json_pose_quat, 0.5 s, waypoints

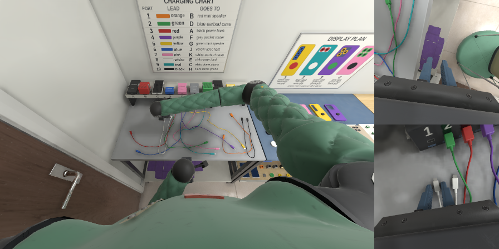R 740 48 817, 45 -10 -88, -22 -98 0, 21. L 336 -61 845, 28 -18 -94, -95 10 -30, 21. Base. Head -9 54. Camera 132 -12 1551, 57 -9 -82, -16 -99 0
{"right": {"position": [0.740, 0.048, 0.817], "rotation": [0.025, 0.965, -0.108, 0.239], "gripper": 0.021}, "left": {"position": [0.336, -0.061, 0.845], "rotation": [0.045, -0.651, 0.740, -0.162], "gripper": 0.021}, "base": [0.000, 0.000, 0.000], "head": [-0.164, 0.948]}

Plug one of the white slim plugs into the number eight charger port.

{"right": {"position": [0.740, 0.048, 0.815], "gripper": 0.000}, "left": {"rotation": [0.044, -0.649, 0.741, -0.165]}, "base": [0.000, 0.000, -0.001]}
